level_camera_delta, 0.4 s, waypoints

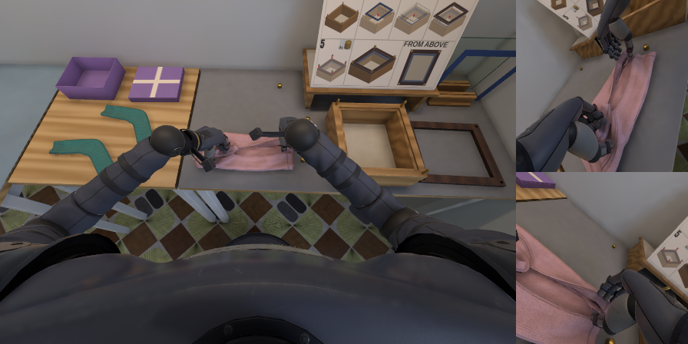R 83 576 363, 0 100 0, 3 0 100, 29, tips 15 25 124, 21 69 125, 4 68 125, -13 69 122, -27 71 109. L -127 591 326, 0 100 0, -61 0 -79, 28, tips 15 -25 124, 21 -68 125, 4 -68 125, -12 -69 122, -28 -71 109. Base. Head 0 66. Camera 1409, 0 91 41, 100 0 0

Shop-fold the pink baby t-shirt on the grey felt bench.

R500501500500500500501t500499500i500500501m500501500r500500500l500500500 L497480495500500500501t500500500i500500500m500500500r500500500l500501500 B500500500 E501500
